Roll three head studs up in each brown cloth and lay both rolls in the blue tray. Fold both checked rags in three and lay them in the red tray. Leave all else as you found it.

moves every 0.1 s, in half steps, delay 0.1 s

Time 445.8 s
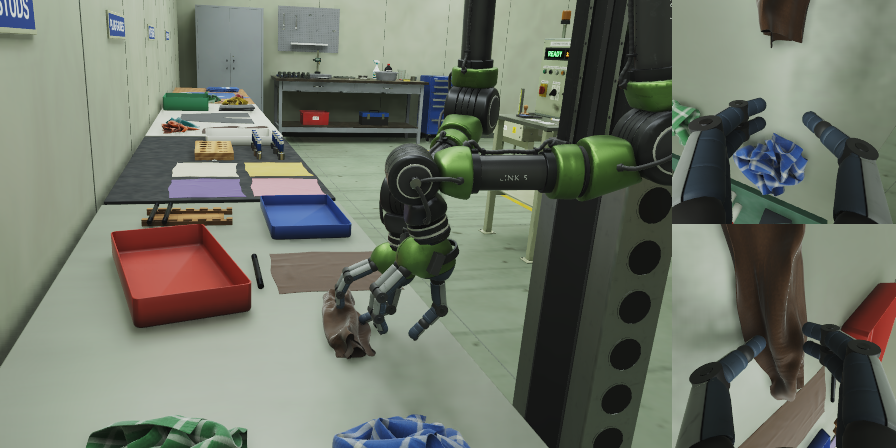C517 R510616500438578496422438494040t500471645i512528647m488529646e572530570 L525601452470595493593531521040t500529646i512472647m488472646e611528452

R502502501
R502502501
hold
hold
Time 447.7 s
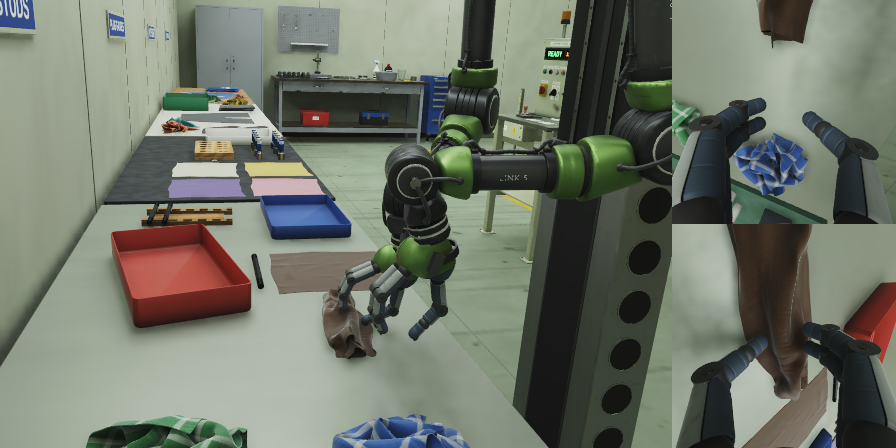C517 R512617500438578496422438494039t500473645i512528647m488529646e572530571 L525601452470595493593531521040t500529646i512472647m488472646e611528452

R520502502t500495501
R520502502
R520502504t500494501
R520502502
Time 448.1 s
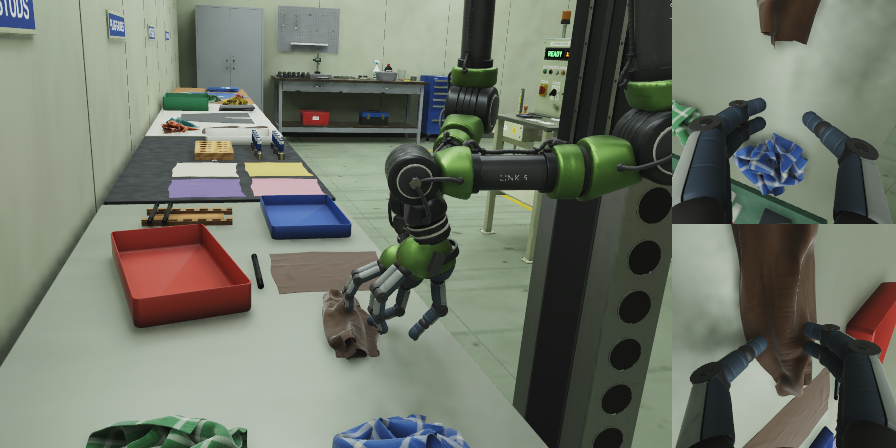C517 R515617500438578496422438494039t500472645i512528647m488529646e572530572 L525601452470595493593531521040t500529646i512472647m488472646e611528452

R520502504
R520502504
R520502504t500494501
R520502502
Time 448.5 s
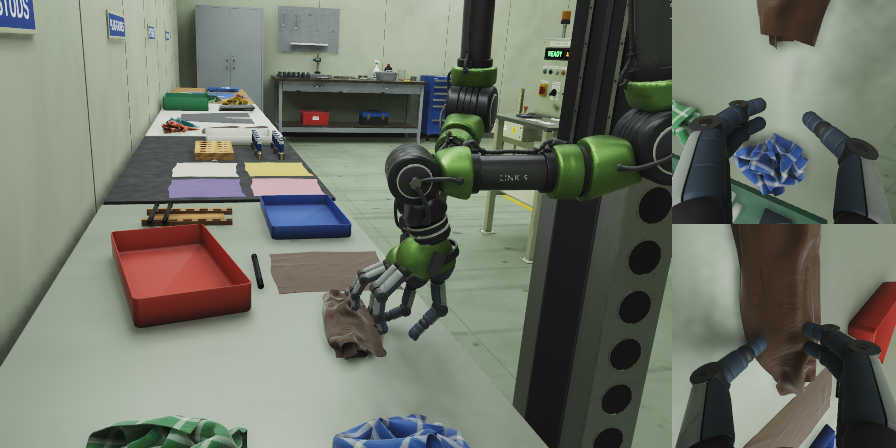C517 R518617500438578496422438494039t500472645i512528647m488529646e572530574 L525601452470595493593531521040t500529646i512472647m488472646e611528452

R518502502t500493501
R518502502t500493502
R520502502
R520504504
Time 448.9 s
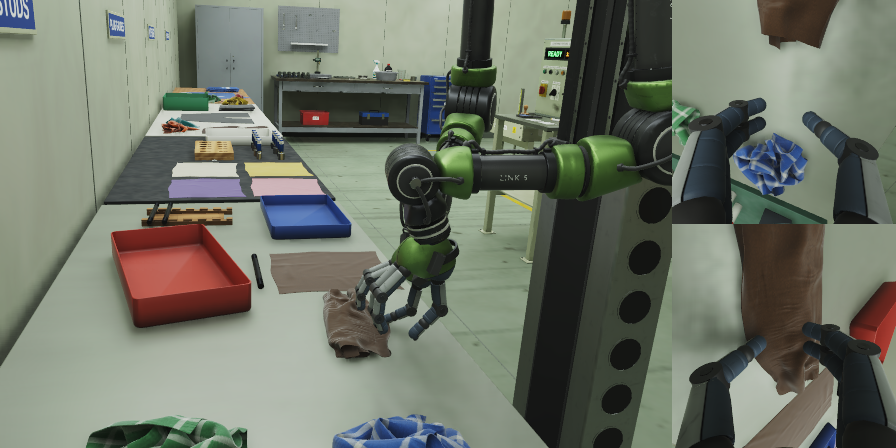C517 R521617500438578495422438494040t500471646i512528647m488529646e572529575 L525601452470595493593531521040t500529646i512472647m488472646e611528452

R518504504
Rt500493501
Rt500492501
hold
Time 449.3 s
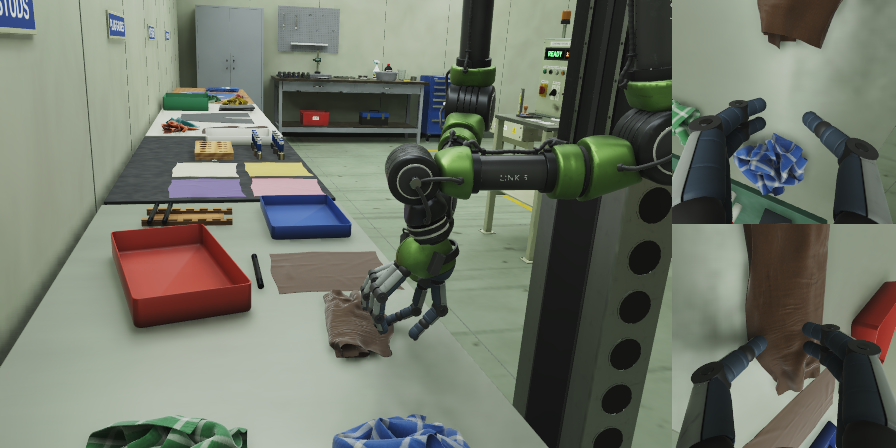C517 R522617500438578495422438494039t500472646i512528647m488529646e572529576 L525601452470595493593531521040t500529646i512472647m488472646e611528452

hold
R501492503t500498501i500497500m500497501 L500502506501502498500t500497500i500503500m500503500
R501482503t500503499m500499500 L498506514501502496500t500494499i500504499
R501472503t500510498i500493499m500494499 L494512525502504494500t500497500i500502500m500502500
R501468503t500504499i500499500m500498500 L493516534503506492500t500494498i500505499m500504499
R494476511504500495500t500507498i500494499m500493499 L493518540503506491500t500501500i500500501m500500501
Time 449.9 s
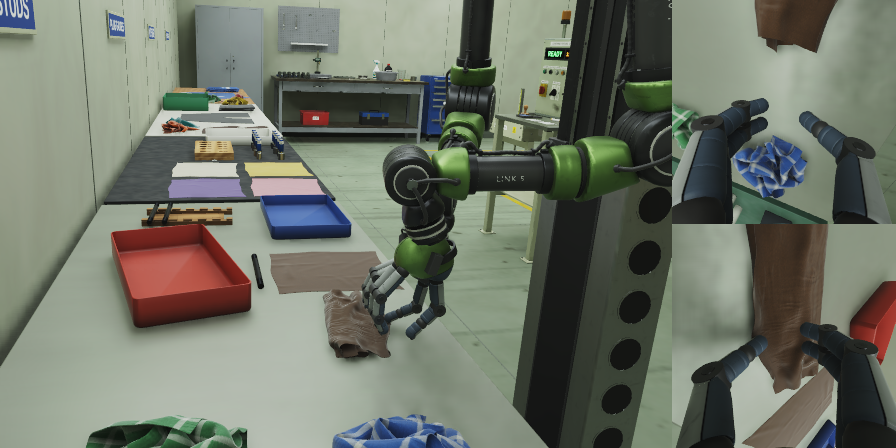C517 R523615501438579496422438494030t500477645i512524646m488525646e572529578 L525602454471596494594529519033t500525645i512475647m488475646e609529451

R488488523508502488500t500496501i500502501m500500501 L494518542504508489500i500499500
R481498540513502479500 L494518542504508489500m500499500
R476502553516502471500 L494518542502508488500
R477502562516502465500i500501500 L496516545502508488500
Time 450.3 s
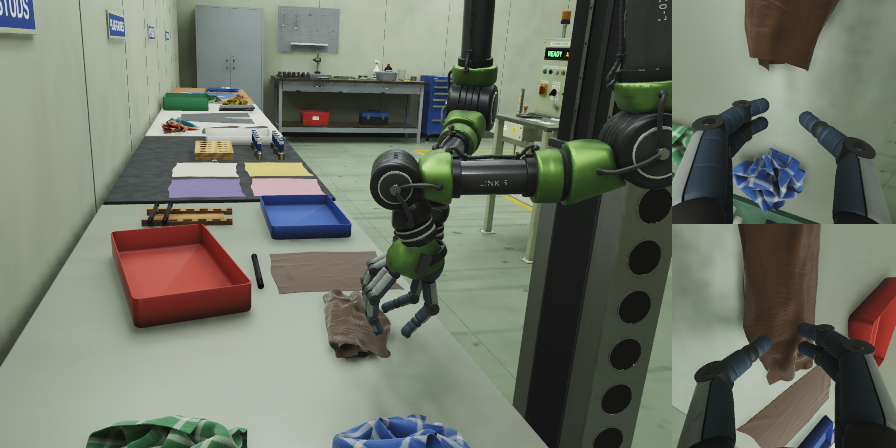C517 R521613504442582498419442493031t500476645i512524647m488523647e574529577 L524605460476597496596524517033t500526645i512475647m488475647e605530450

R479500563513502462500m500501500 L498516546501508490500
R486498561507502458500 L500514544501508490500
R491494558502502456500 L500514544501508490500
R496490556497502457500 L502514545502508488500
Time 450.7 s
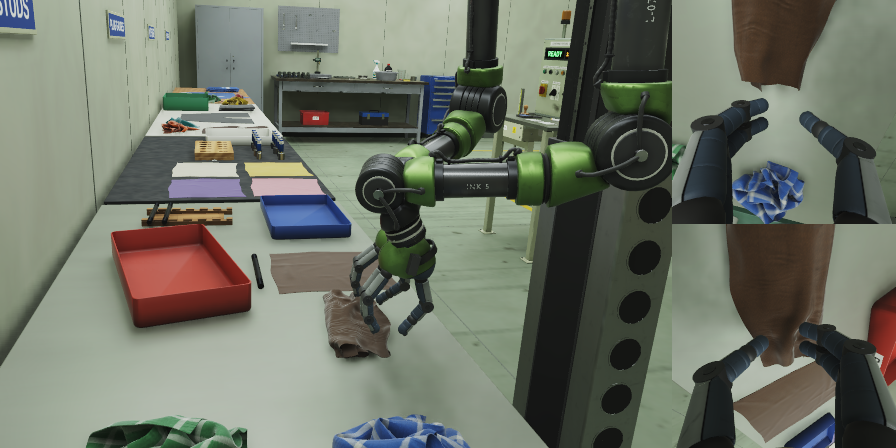C517 R518613513459591505409460490033t500474645i512525647m488525647e576529573 L523607467482598498597518513034t500526645i512475647m488475646e599530450

R500486551493502458500 L502512545502506488500
R501484540491502463500 L504510539501506490500
R503484530489502469500 L503506530501504492500
R504488520 L504504518
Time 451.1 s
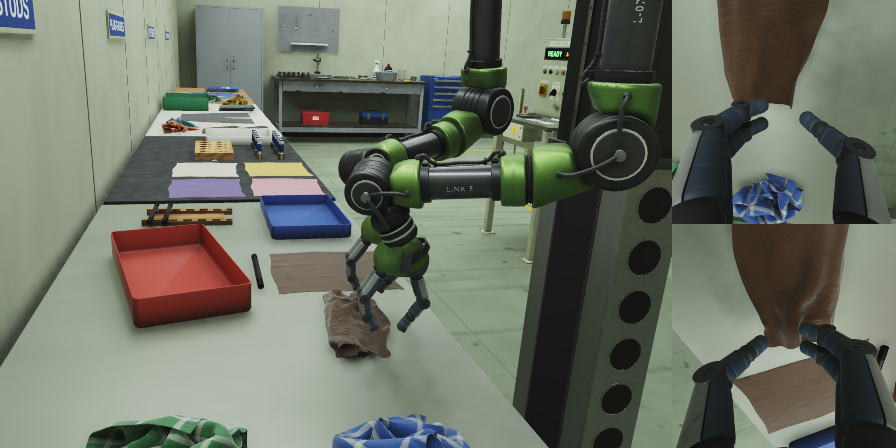C517 R518611522483599502402484491034t500474645i512525647m488525647e577530568 L524610474488599499599512509034t500526645i512475647m488475646e593531451

L503502511501502498500
hold
hold
hold
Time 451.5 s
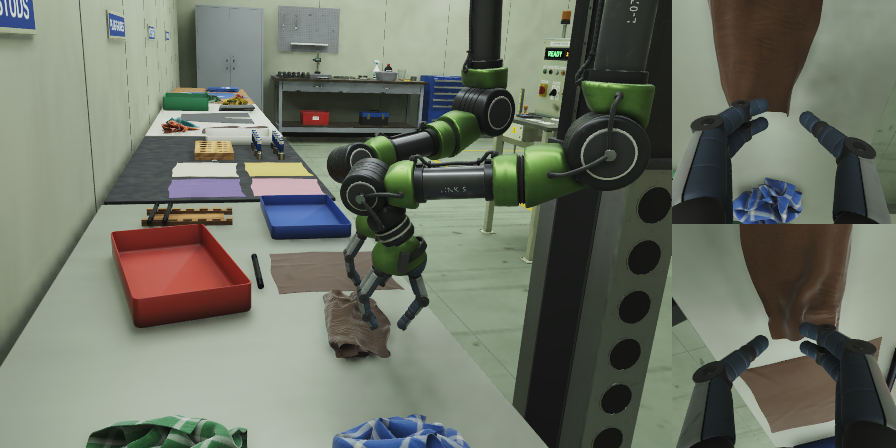C517 R518610524490599499401490492034t500474645i512525647m488525647e577530567 L524610476490599499599510508034t500526645i512475647m488475646e592531451

hold
R503506499501500498500 L498506499501500498500
R503512499500500494500 L496512499499500496500
R503522499501500492500 L494522498501500492500
R501528498501500490500 L494528500502500488500
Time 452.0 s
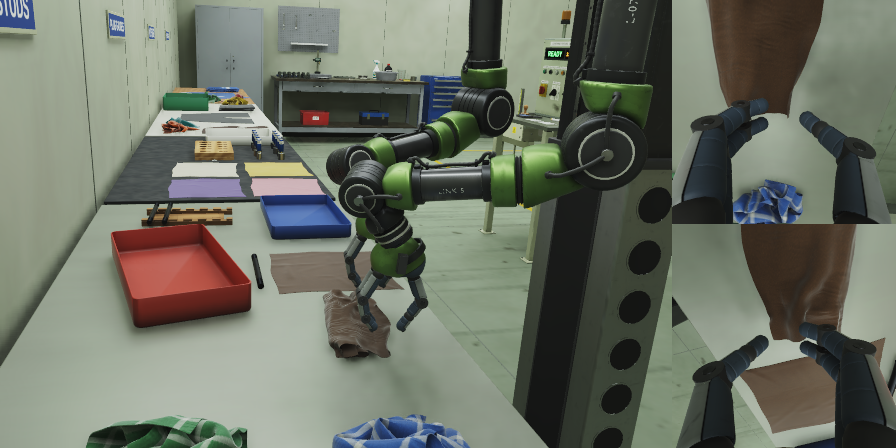C517 R519611524491600500401491492034t500474645i512525647m488525647e576530567 L523611476491600499599509508034t500526645i512475647m488475646e591531451

R501532498501500490500 L492530499502500488500
R501532498501500490500 L492530499501500490500
R498528499501500492500 L494528498501500492500
R498526499500500494500 L496526499
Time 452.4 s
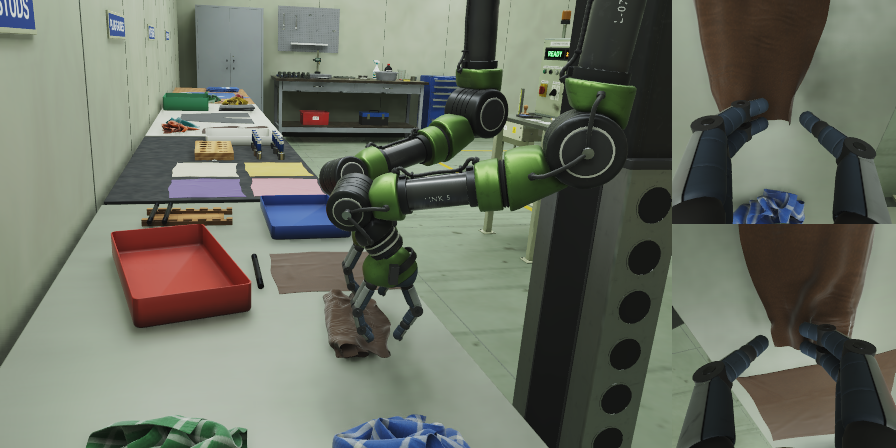C517 R519616523497600500400497492034t500474645i512525647m488525647e573530564 L522616476497600500600503508034t500526645i512475647m488475646e585531453

R498520499499500496500 L498522499499500496500
R498516499 L498516499
R500510500501500498500 L500510500501500498500
R500504500
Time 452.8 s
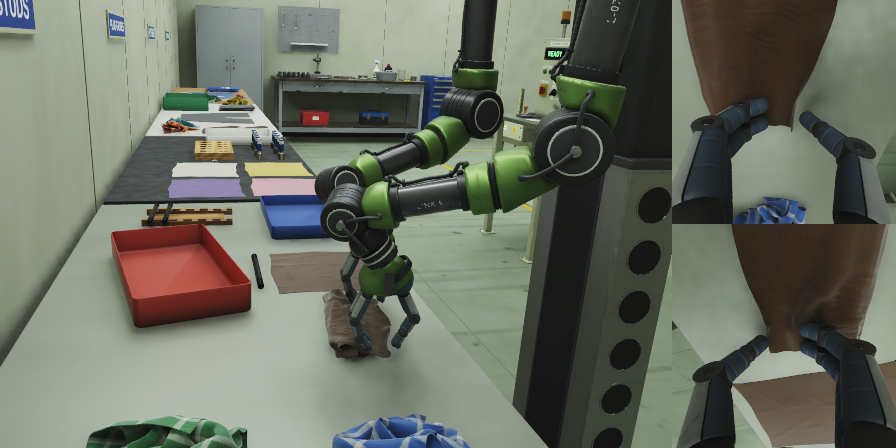C517 R518620523500600500400500492034t500474645i512525647m488525647e570531562 L521620476500600500600500508034t500526645i512475647m488475646e581530454

hold
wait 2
R502502501 L503500499
L503502499
R502504501 L502504501
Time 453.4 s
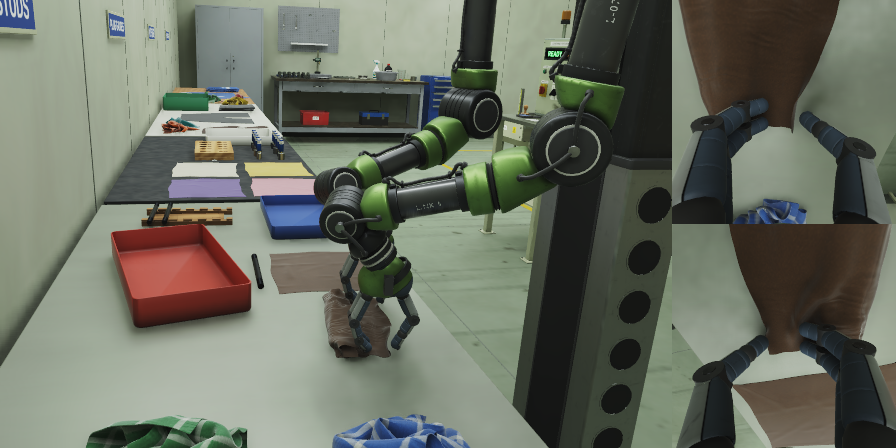C517 R518620523500600500400500492034t500474645i512525647m488525647e569531562 L521620476500600500600500508034t500526645i512475647m488475646e581530454

R500504500 L502506501
R502504501
R502504501 L502506501
R502504501
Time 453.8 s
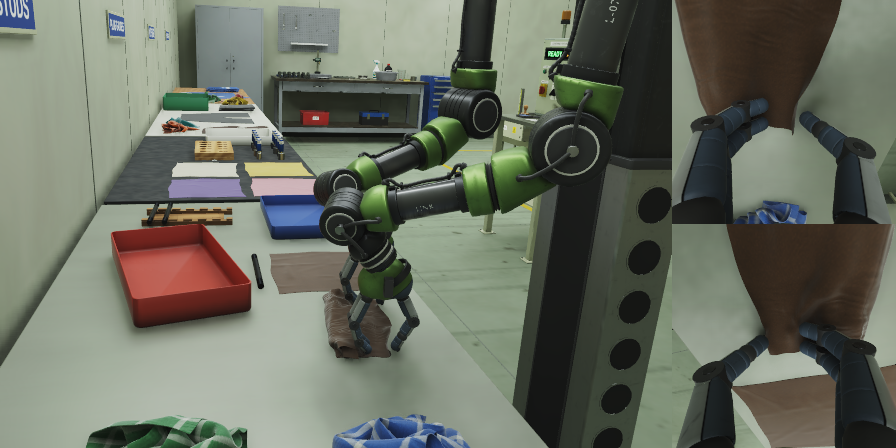C517 R518621523500600500400500492033t500474645i512525647m488525647e569531562 L521621476500600500600500508034t500526645i512475647m488475646e581530454

L502506501m500499501
hold
Ri500501500
Rm500501500
L503504499
Lm500498502
hold
Rt500504500i500497500m500497500 Lt500496500i500503500m500502501
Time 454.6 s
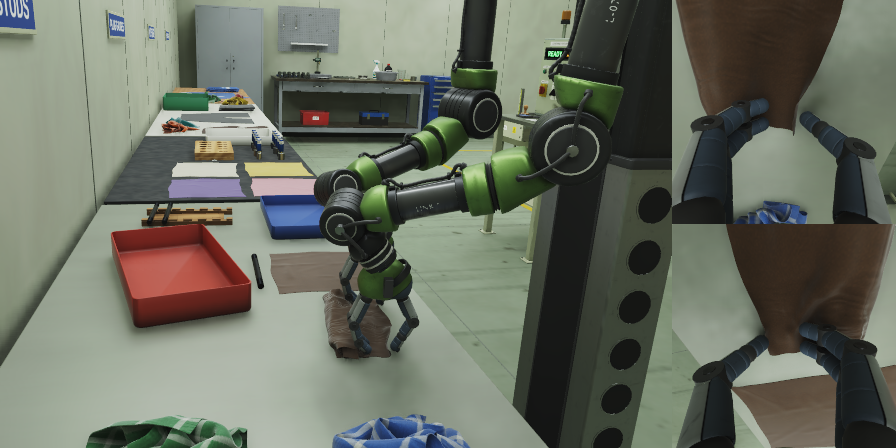C517 R518621523500600500400500492033t500474645i512525646m488525646e569531562 L521621476499600500600501508033t500526645i512475646m488476646e580530454

R500502500t500505500i500496500m500496500 L500504500i500504500m500504500
R496502499i500496500 L498504499t500496500i500504500
R494502500t500505500i500496500m500496500 L496504499t500496500i500504500m500504500
R492502499t500505500i500496500m500496500 L494502498t500496500i500504500
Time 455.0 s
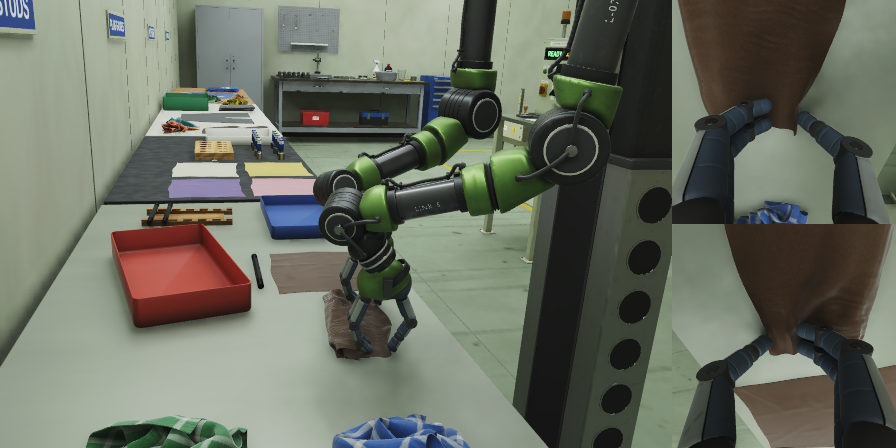C517 R517621523500600500400500492025t500479645i512520646m488521646e568531561 L521621476500600500600500508025t500522645i512479646m488480646e580530454

R492502499t500505500i500496500m500496500 L494502498t500496500i500504500m500503501
R492504499t500505500i500496500m500496500 L494502500t500496500i500504500m500503501
R494502500t500505500i500496500m500496500 L494504500t500496500i500504500m500503501
R494502500t500505500i500496500 L494504500t500496501i500504501m500503501
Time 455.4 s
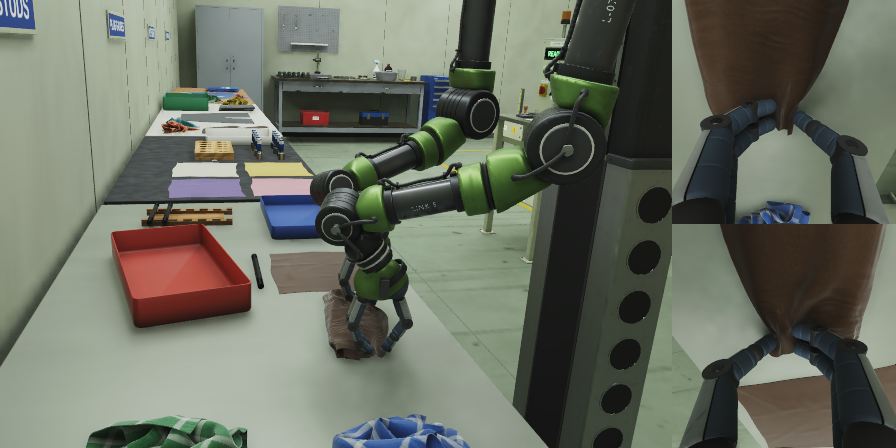C517 R516621523500600500400500492016t500483645i512516646m488516646e567531561 L520621475500600500600500508017t500518645i512483646m488485646e579530455

R494502500t500505500i500496500m500497500 L492502499t500496501i500504501m500503501
R492502499t500504500i500496500m500496500 L492504499t500495500i500504500m500503501
R492504499t500504500i500496500 L492504499t500494500i500505500m500504501
R492502499t500504500i500496500m500497500 L492504499t500494500i500505500m500504501
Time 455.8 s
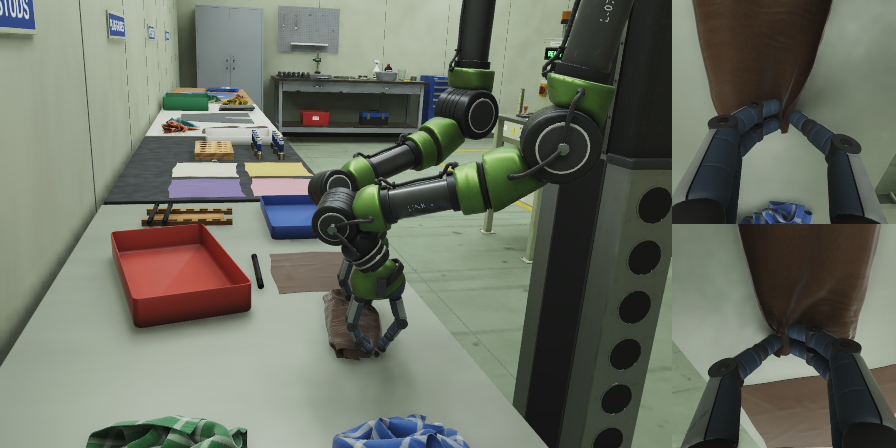C517 R515621523500600500400500492006t500489645i512512646m488512646e566531560 L518621475500600500600500508007t500513646i512488647m488489646e577530455

R494502500t500504501i500496501m500497501 Lt500495500i500505500m500504501
Rt500504501i500496501m500497501 L498502499t500494500i500505500m500504500
Rt500505500i500496500m500496500 Lt500494500i500505500m500505500
R500504500t500506500i500495500m500495500 Lt500494500i500506500
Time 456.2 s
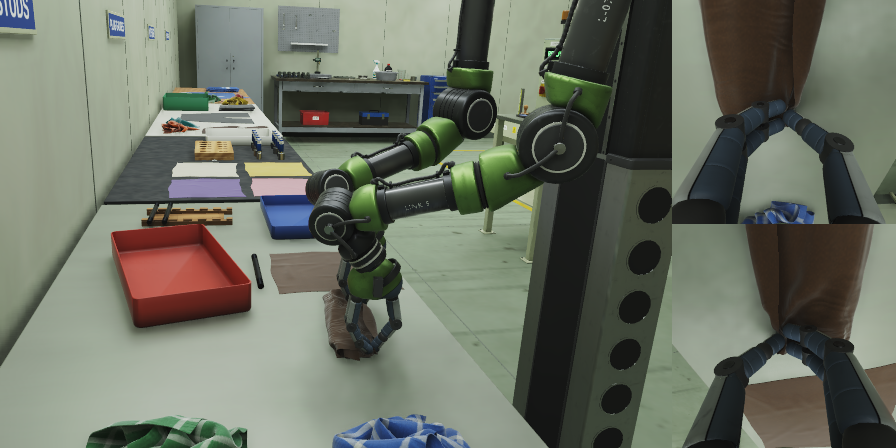C517 R514621523500600500400500492000t500493646i512507647m488509647e566531560 L517621475500600500600500508000t500507646i512494647m488494647e576530455

Ri500494500m500495500 Lt500496499i500506499m500505500
Rt500503500m500494500 Lt500489495i500508497m500508497
Rt500502499i500497499m500493499 Lt500481490i500514493m500515493
Rt500512494i500491496m500492496 Lt500474485i500519490m500520490
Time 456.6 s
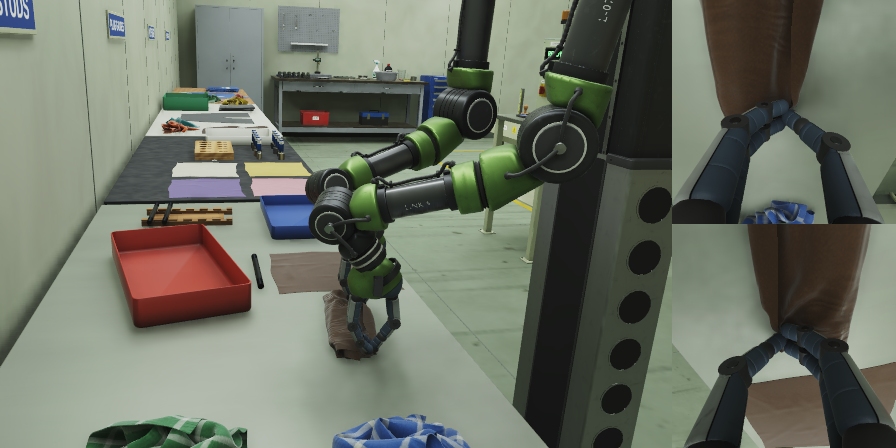C517 R514620523500600500400500492000t500494647i512505648m488506648e566531560 L517621475500600500600500508000t500506647i512497647m488495648e576530455

Rt500521489i500485492m500486492
Rt500527484i500480489m500481489 Lt500477486i500516491
Rt500526485m500481490 Lm500519490
hold
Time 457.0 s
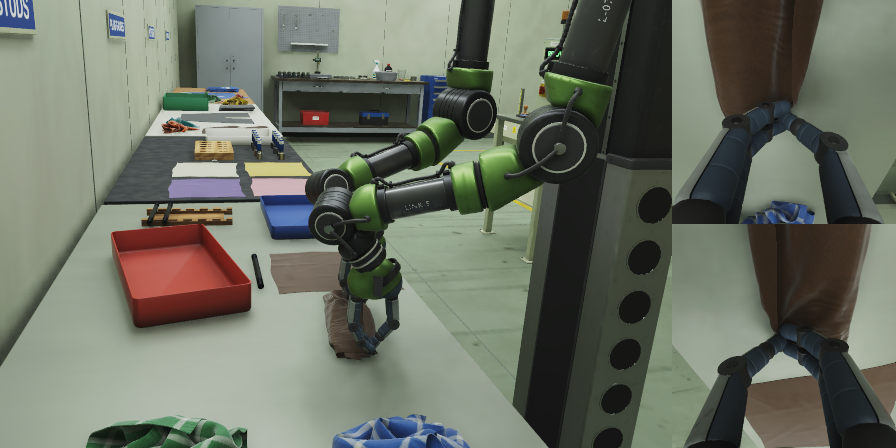C517 R514621523500600500400500492000t500495646i512505647m488505647e565531560 L517621475500600500600500508000t500501645i512498646m488498646e576530455

R502504501
hold
R502496501499500502500 L503496499499500502500
R502486501498500506500 L503488499498500506500
R498472499498500512500 L498474499499500510500
R496460501499500516500 L496462499498500514500
R492454499498500518500 L492454499498500518500t500480488
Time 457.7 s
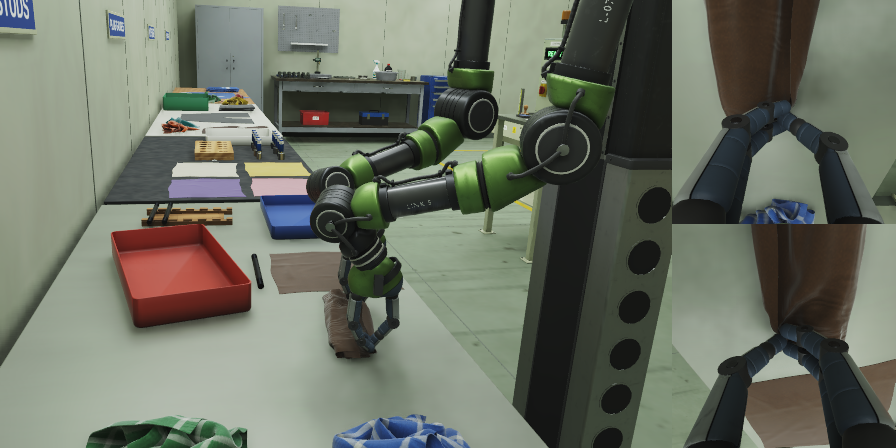C517 R513619523498600500400498492000t500495646i512505647m488505647e567531561 L517619475498600500600502508000t500501644i512499646m488498646e578530455

R487452500498500518500 L486452498498500518500
R478450497498500518500 L478452497498500520500
R468450496498498518500 L470452496498498520500
R458454494498498520500 L461456496498498520500t500504501i500497500m500498500
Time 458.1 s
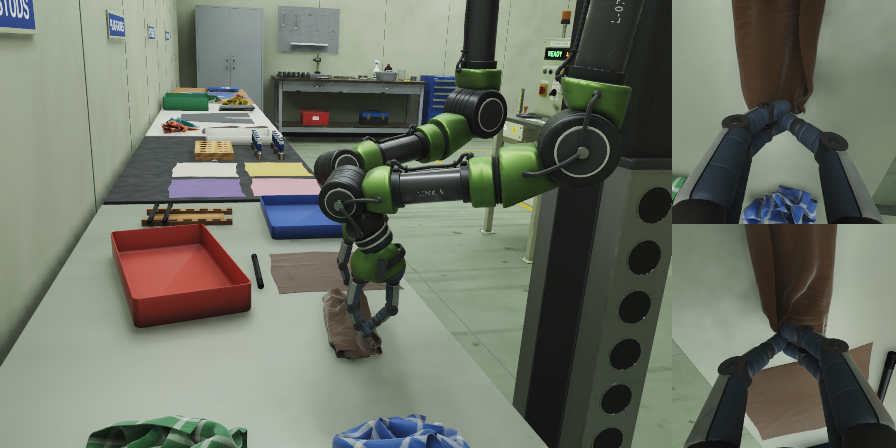C517 R511612523488599499401488492000t500495646i512505647m488505647e572531564 L515612475488599499599512508000t500501644i512499646m488498646e584531453

R454460493498496518500 L456460494498498518500
R449468494499496516500 L452468493499498516500
R446478493500498513500 L447476493t500495497i500505498m500505498
R441484493499498508500 L445484494499496508500i500505498m500505498
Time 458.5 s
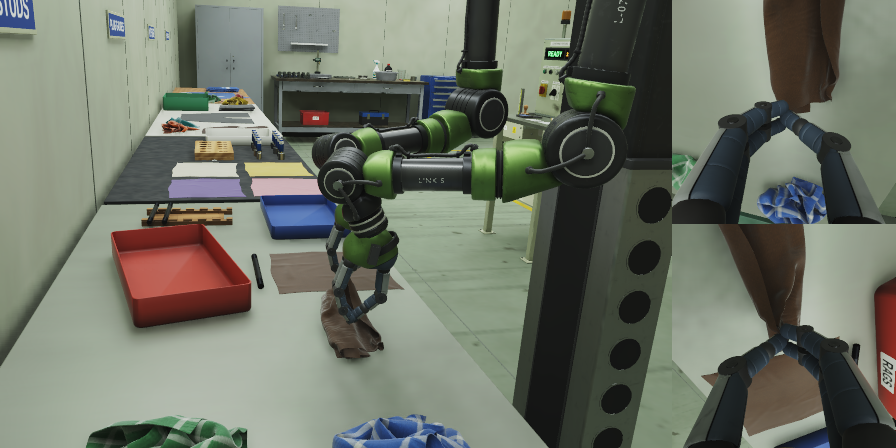C517 R504606522479598497403478491000t500495646i512505647m488505647e572531564 L508606474478598498597522508000t500504645i512496646m488496647e585531453

R439490493500498506500 L443490494t500499500i500502500m500502500
R446494493 L449494494i500501500m500501500
R456496494501498503500 L458496494499498502500i500501500
L474498496t500499500i500500499m500500499
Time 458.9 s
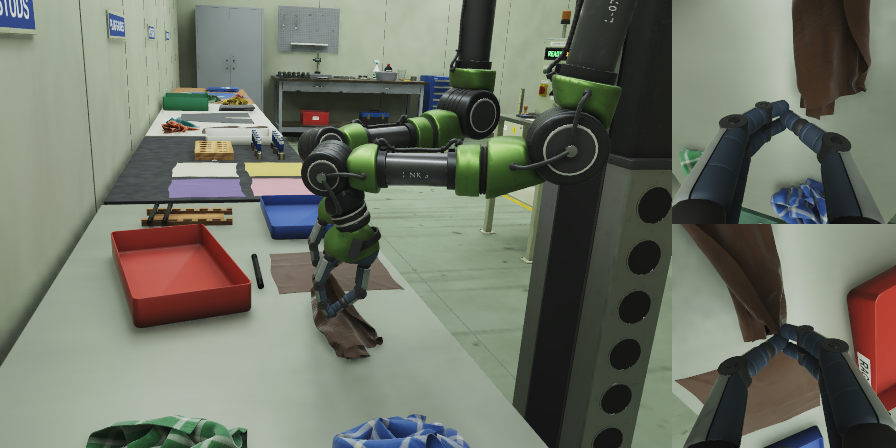C517 R495604520475597497404475490000t500495646i512505647m488505647e567531561 L499604473475597497596525510000t500504645i512497646m488497647e579530454

R488498498 Lt500500499i500500499
Lt500500499i500501500
Lt500499500m500501500
Lt500498499i500502499m500502499
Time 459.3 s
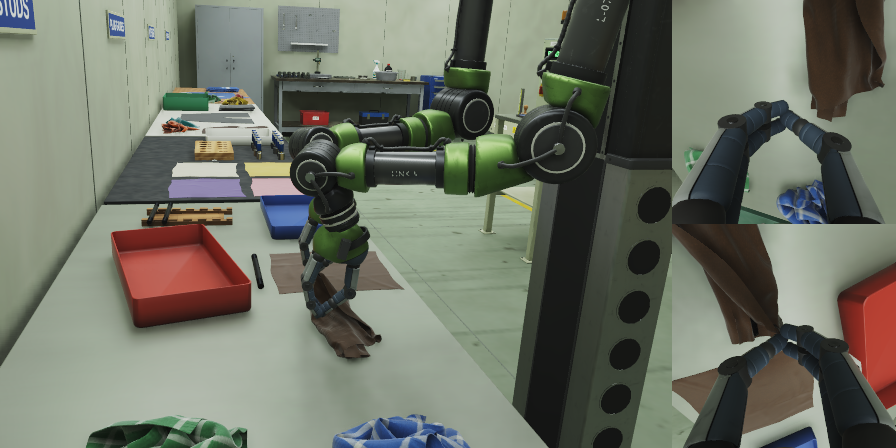C517 R491603520474597497404474489000t500495646i512505647m488505647e564531559 L495604472475597497596525510000t500504645i512496646m488496646e576530455

Li500502499
Lt500499500i500501500m500501500
Lt500499500i500501500m500501500
hold
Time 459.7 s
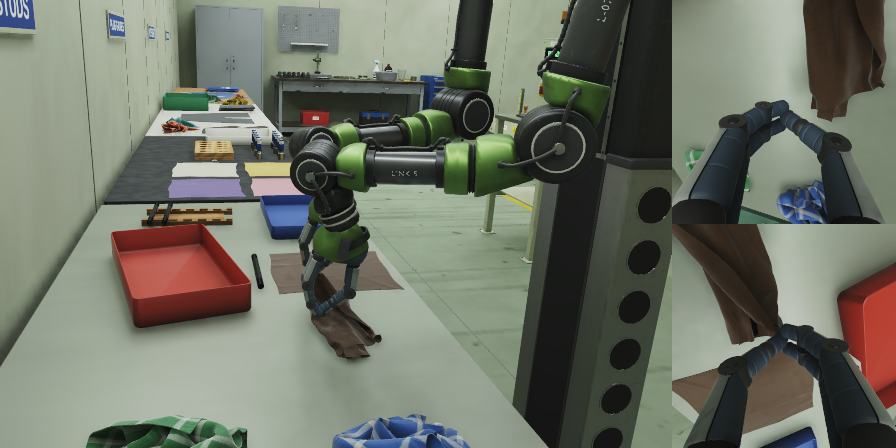C517 R491603520474597497404474489000t500495646i512505647m488505647e564531559 L495604472475597497596525510000t500505645i512496646m488496647e576530455

R502498501 Lt500500499i500500499
Lt500500499m500501500
Lt500499500
Lt500498500i500502500m500502499
hold
L505500504499506502500t500503500i500497500m500496499
L508504509499514502500t500514500i500487500m500488500
L512506515497526501500t500517500i500486500m500482500
L517510520496534499500t500518501i500482501m500482501
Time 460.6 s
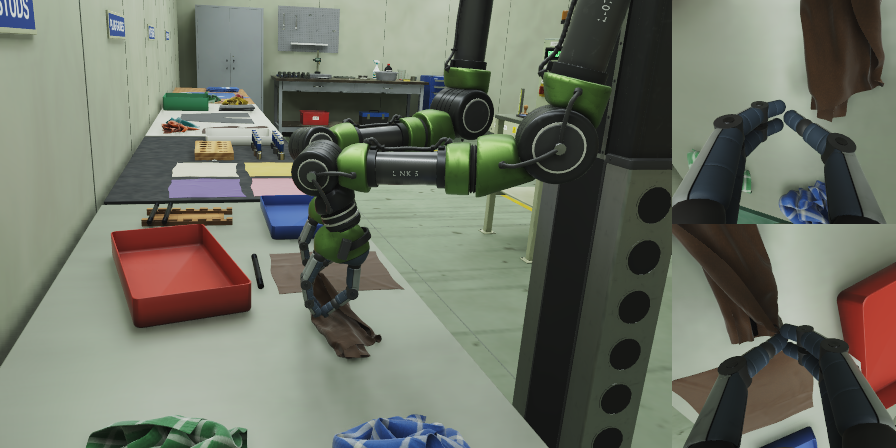C517 R491603520474597497404474489000t500495646i512505647m488505647e564531559 L496604473474597497596526507005t500512645i512490646m488490646e576530455

L520512521494540498500
L522512524495542496500t500506500i500492500m500494500
L524512523495544496500
L525512521495544496500
